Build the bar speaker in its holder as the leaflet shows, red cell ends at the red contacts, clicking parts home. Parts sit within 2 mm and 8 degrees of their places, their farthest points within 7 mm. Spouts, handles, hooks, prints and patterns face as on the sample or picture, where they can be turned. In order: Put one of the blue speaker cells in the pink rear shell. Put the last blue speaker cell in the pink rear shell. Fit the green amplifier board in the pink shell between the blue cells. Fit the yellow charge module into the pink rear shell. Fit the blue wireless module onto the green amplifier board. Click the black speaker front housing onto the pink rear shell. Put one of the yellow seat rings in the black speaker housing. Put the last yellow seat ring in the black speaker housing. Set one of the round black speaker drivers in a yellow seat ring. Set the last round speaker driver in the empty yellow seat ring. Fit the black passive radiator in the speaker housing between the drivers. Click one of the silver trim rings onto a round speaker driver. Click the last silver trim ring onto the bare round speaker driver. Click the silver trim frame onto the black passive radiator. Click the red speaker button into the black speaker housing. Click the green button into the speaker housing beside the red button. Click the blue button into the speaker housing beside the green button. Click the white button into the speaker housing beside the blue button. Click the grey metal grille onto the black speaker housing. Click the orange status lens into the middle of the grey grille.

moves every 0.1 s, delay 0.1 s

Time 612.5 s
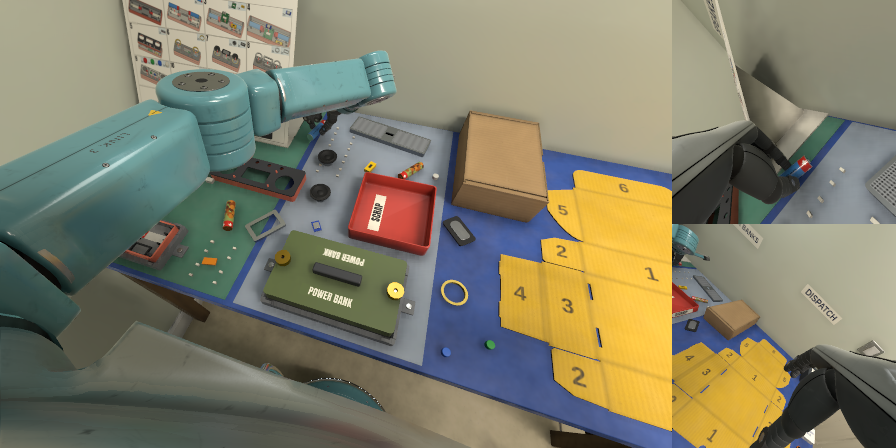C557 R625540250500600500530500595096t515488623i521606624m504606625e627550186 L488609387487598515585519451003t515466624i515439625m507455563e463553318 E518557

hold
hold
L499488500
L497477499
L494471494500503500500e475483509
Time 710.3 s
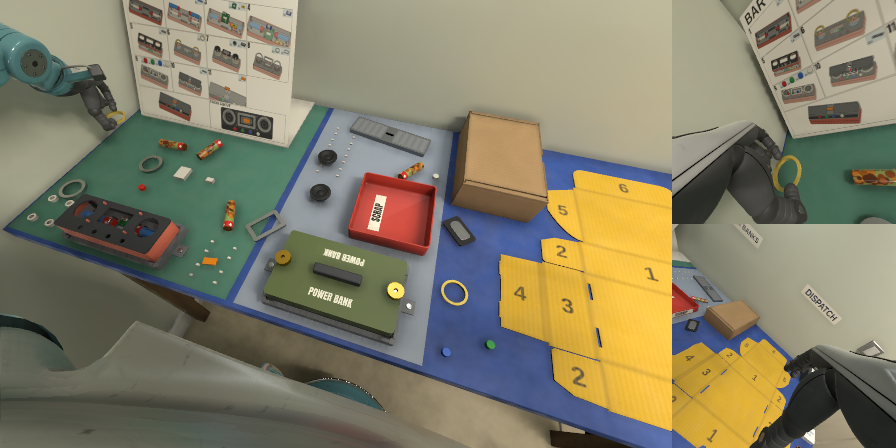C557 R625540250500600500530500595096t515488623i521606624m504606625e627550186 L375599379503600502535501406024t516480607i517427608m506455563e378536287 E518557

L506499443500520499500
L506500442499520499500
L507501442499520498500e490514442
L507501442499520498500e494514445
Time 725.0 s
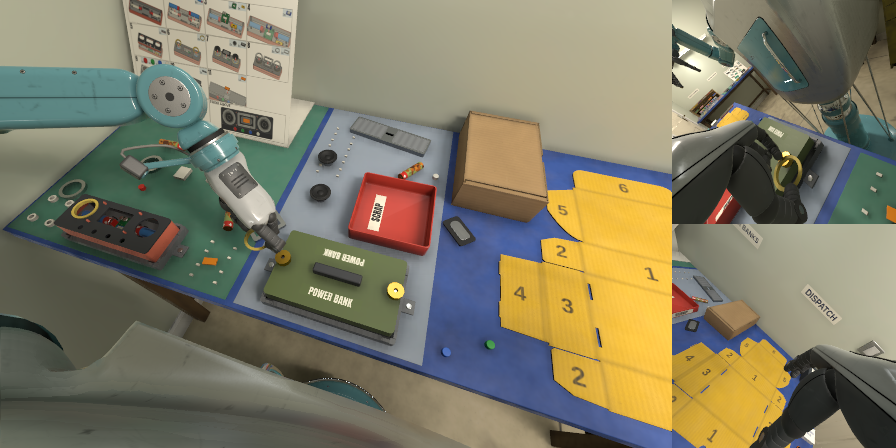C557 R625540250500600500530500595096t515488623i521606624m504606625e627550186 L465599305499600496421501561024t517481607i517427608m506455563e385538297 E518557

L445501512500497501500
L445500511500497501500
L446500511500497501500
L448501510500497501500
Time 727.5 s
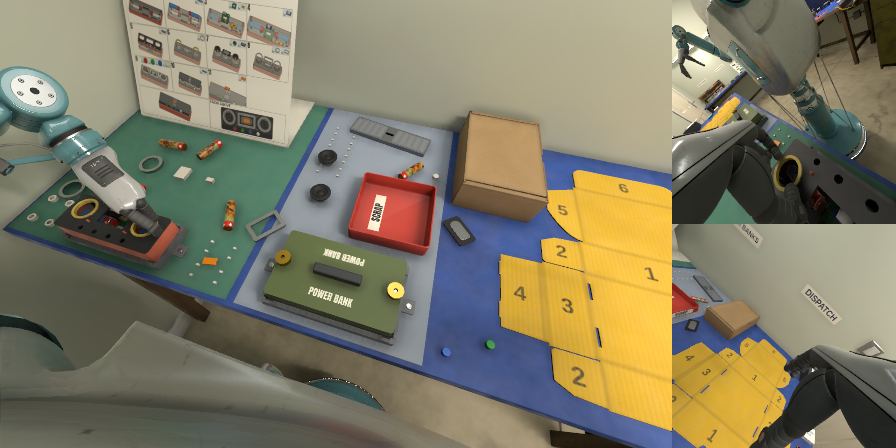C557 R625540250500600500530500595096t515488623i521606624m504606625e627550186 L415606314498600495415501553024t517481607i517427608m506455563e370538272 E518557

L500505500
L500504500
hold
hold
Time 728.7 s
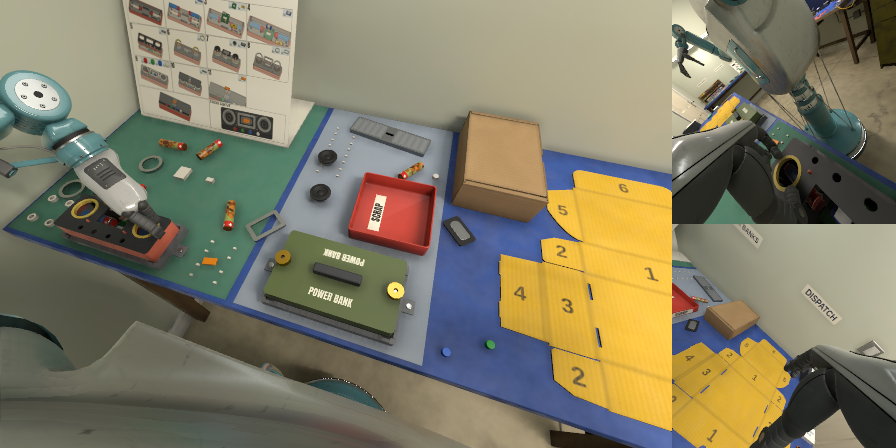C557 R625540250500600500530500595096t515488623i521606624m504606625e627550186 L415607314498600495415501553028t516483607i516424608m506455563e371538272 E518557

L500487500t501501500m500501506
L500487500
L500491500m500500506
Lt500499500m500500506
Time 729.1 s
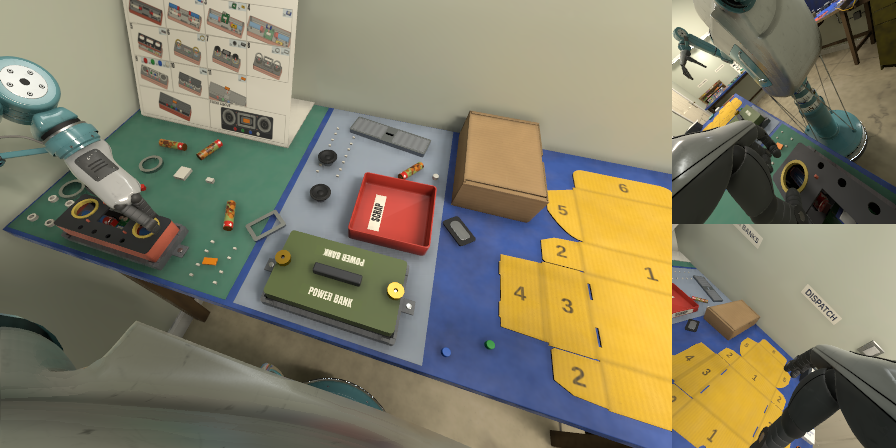C557 R625540250500600500530500595096t515488623i521606624m504606625e627550186 L415602314498600495415501553031t516486607i516422608m506456568e370537271 E518557

hold
Lm500500503
hold
L504497502m500500501
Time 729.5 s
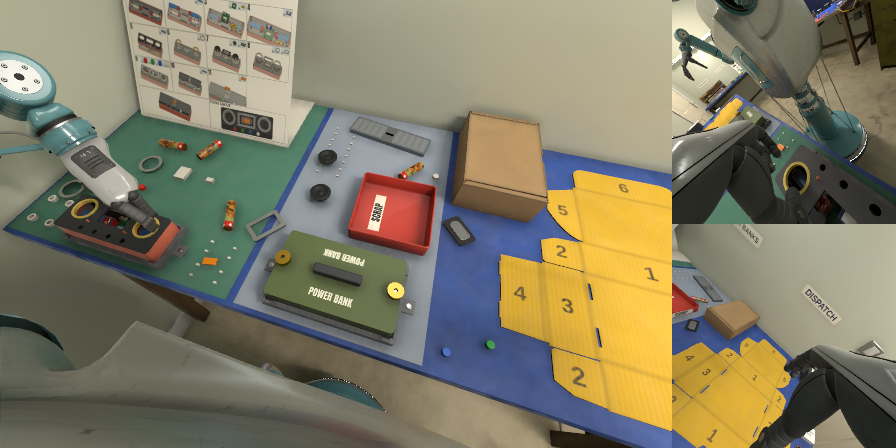C557 R625540250500600500530500595096t515488623i521606624m504606625e627550186 L415601314498600495415501553030t516485607i516422608m506456574e370537270 E518557

L510492507500499500500
L520490514500498500500
L531493521500497500500
L540496526501496500500
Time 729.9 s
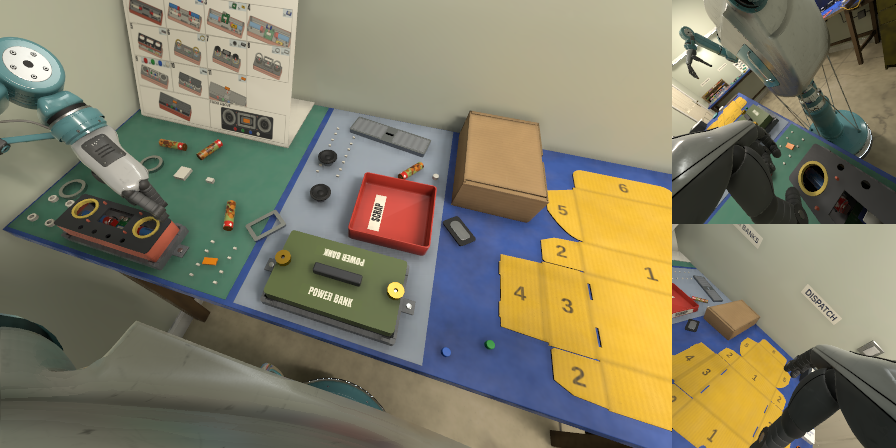C557 R625540250500600500530500595096t515488623i521606624m504606625e627550186 L421598318498600495414501551030t516485607i516422608m506456574e371538274 E518557

L545499529501495500500e519499537
L546500530500495499500e523497538
L546499531501496499500
L546500531501496500500
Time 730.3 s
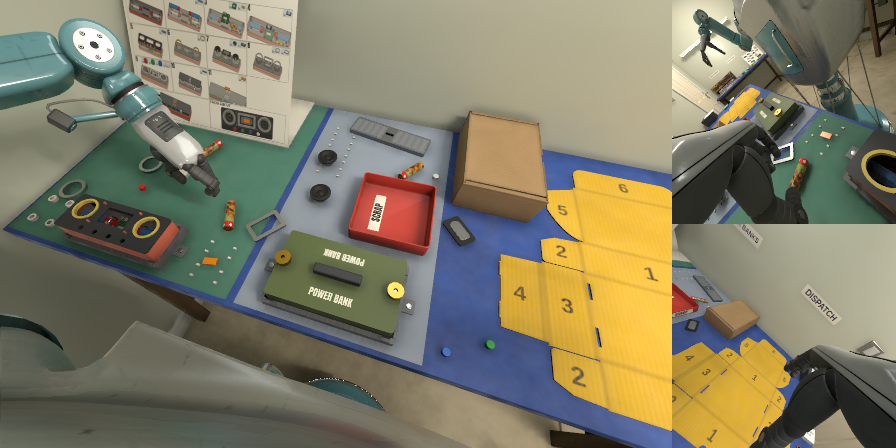C557 R625540250500600500530500595096t515488623i521606624m504606625e627550186 L439597331499600495411501546030t516485607i516422608m506456574e379537289 E518557

L546500531501495500500
L547500530501495499500
L547500530501496499500e537499531
L546500530501496500500
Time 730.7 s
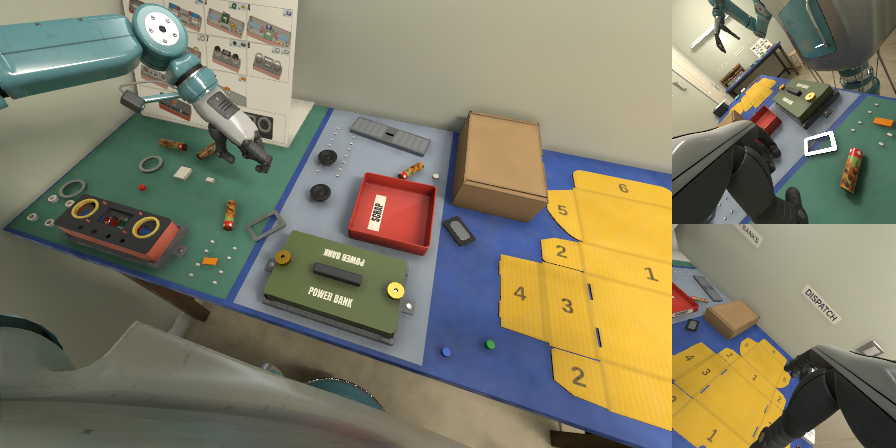C557 R625540250500600500530500595096t515488623i521606624m504606625e627550186 L459597344499600495408501540030t516485607i516422608m506456574e392538304 E518557

L546499531501495500500
L545500530501495500500
L544500529501496500500
L541502527501496500500
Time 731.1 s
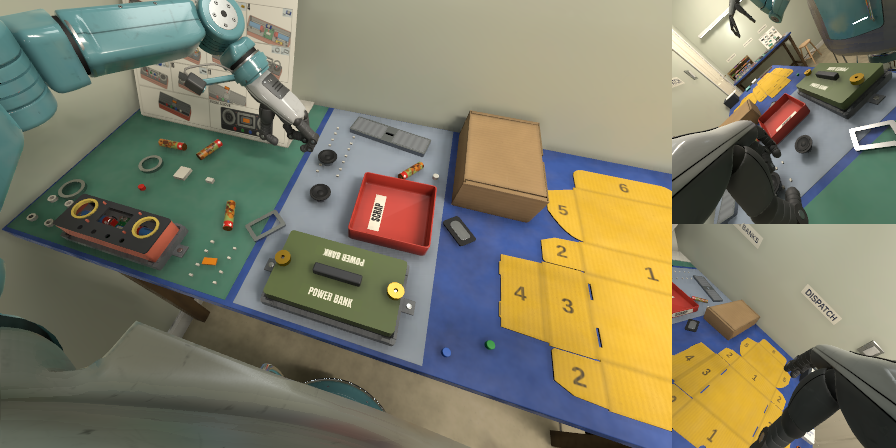C557 R625540250500600500530500595096t515488623i521606624m504606625e627550186 L478597357499600496406501534030t516485607i516422608m506456574e410538316 E518557

L537506524501496499500e544504512
L528511519501497499500
L518516513501498500500
L510518507
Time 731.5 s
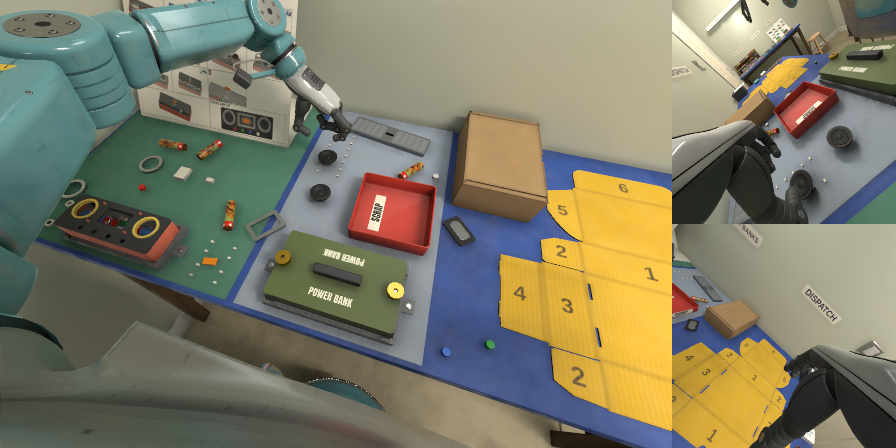C557 R625540250500600500530500595096t515488623i521606624m504606625e627550186 L492600366500600496404501529030t516485607i516422608m506456574e429541321 E518557

L504515503
L501510501
L500505500
hold
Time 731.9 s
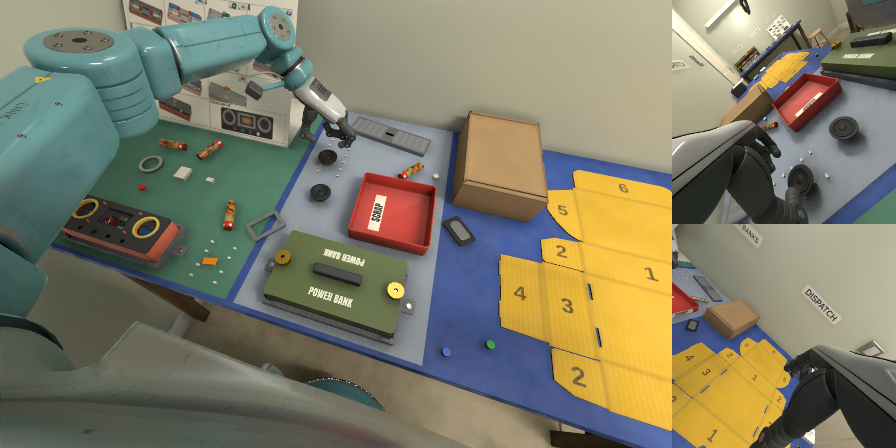C557 R625540250500600500530500595096t515488623i521606624m504606625e627550186 L494606368500600496404501529030t516485607i516422608m506456574e434545322 E518557

hold
hold
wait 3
L500505500
L500512500
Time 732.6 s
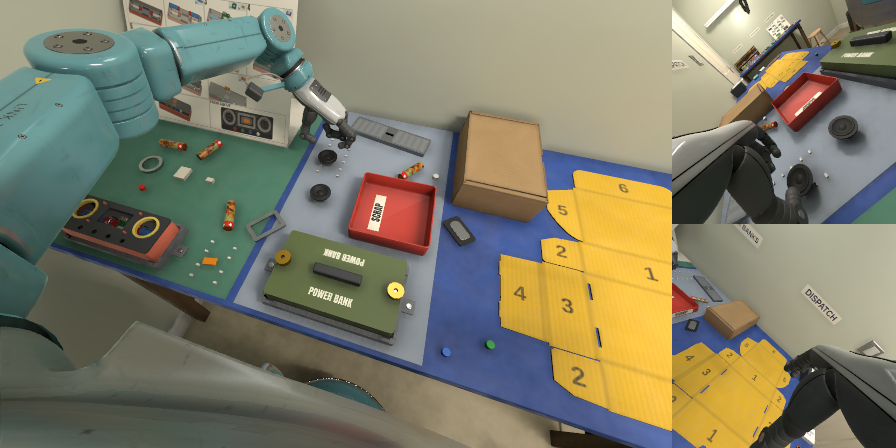C557 R625540250500600500530500595096t515488623i521606624m504606625e627550186 L494606368500600497404501529030t516485607i516422608m506456574e434545322 E518557

L501516500
L500515501
L500513500
L500510500
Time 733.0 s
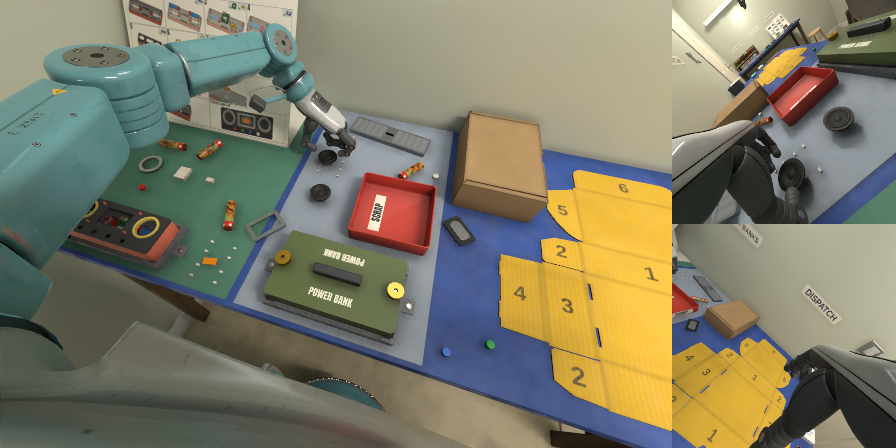C557 R625540250500600500530500595096t515488623i521606624m504606625e627550186 L494613368500600497404501529030t516485607i516422608m506456574e436548321 E518557

L500506500
L500502500
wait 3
Lt500496499i500505500
hold
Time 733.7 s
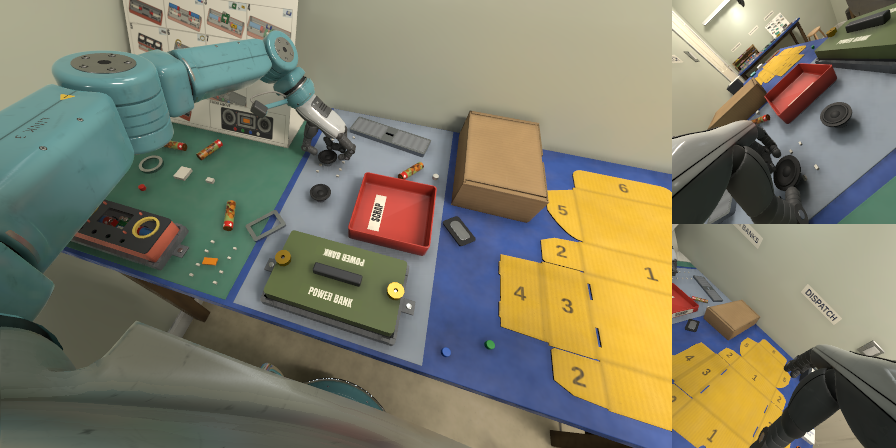C557 R625540250500600500530500595096t515488623i521606624m504606625e627550186 L494615368500600497404501529030t516485607i516422608m506456574e437550321 E518557

hold
Lt501495500i501505500
Li501505500
Lt501500500i500503500
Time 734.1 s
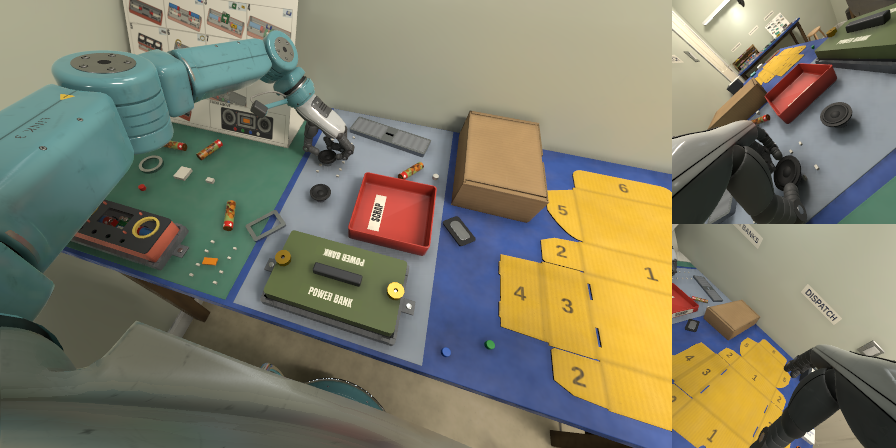C557 R625540250500600500530500595096t515488623i521606624m504606625e627550186 L494614368500600497404501529023t516480607i517427608m506456574e437550321 E518557

Lt500497499i501504498m500500499
Li501505497m500500497
Lt500494498i501506498
Lt500493498i501507498m500500497
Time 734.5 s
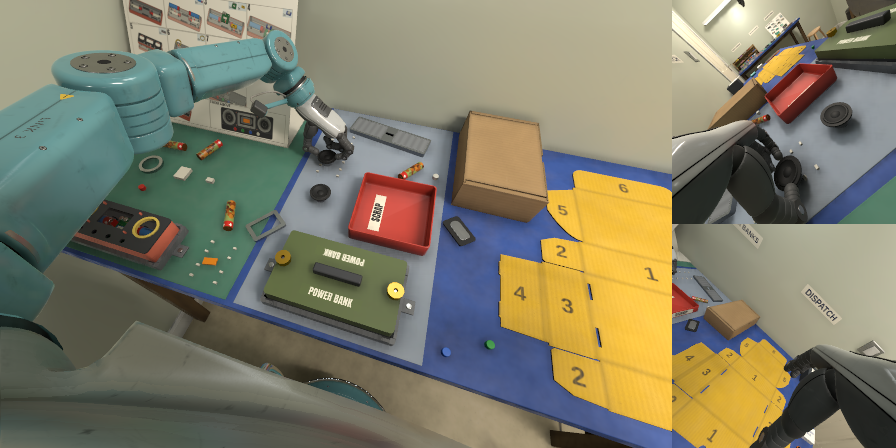C557 R625540250500600500530500595096t515488623i521606624m504606625e627550186 L494614368500600497404501529024t517481607i517428608m506456572e437550321 E518557

Li501508498m500500497
Lt500492498m500500497
hold
Lt500491497i501510496m500500497
L500499500
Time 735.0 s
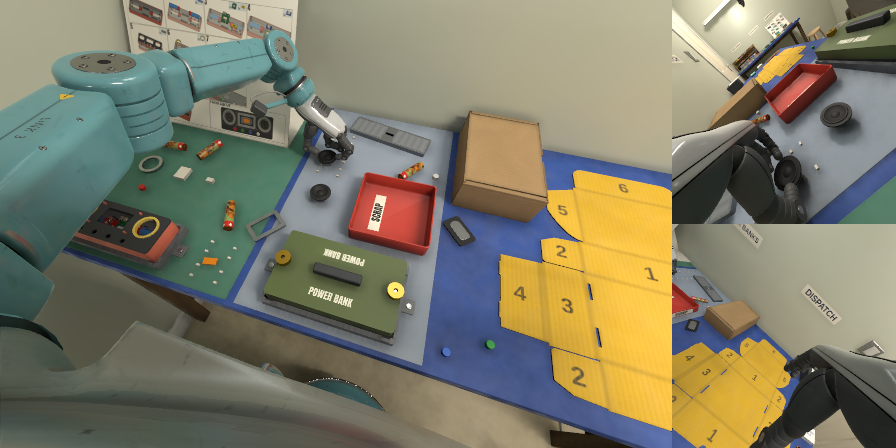C557 R625540250500600500530500595096t515488623i521606624m504606625e627550186 L494614368500600497404501529023t516480607i517428608m506456569e437550321 E518557

L500497500t501490497i502511496m500500497
L500495500
L500494500t501488497i502512496m500499498
L500493500
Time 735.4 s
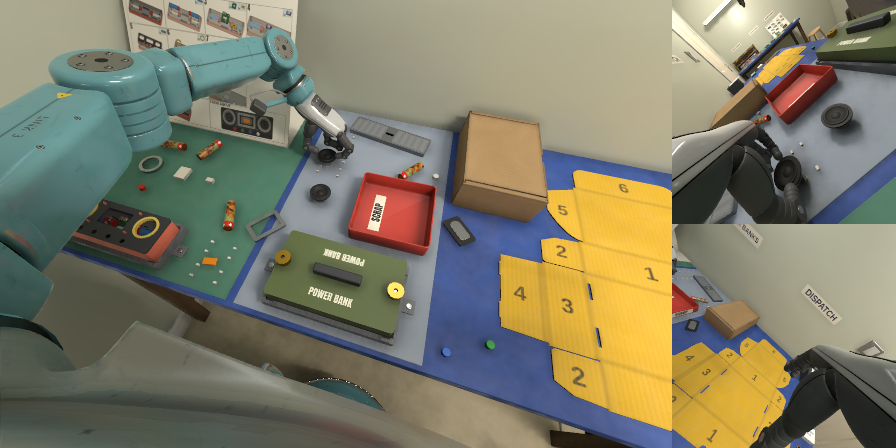C557 R625540250500600500530500595096t515488623i521606624m504606625e627550186 L494613368500600497404501529023t516480607i517428608m506456565e436549321 E518557

L500493500t501487496i502513495m500499498
L500495500
hold
hold
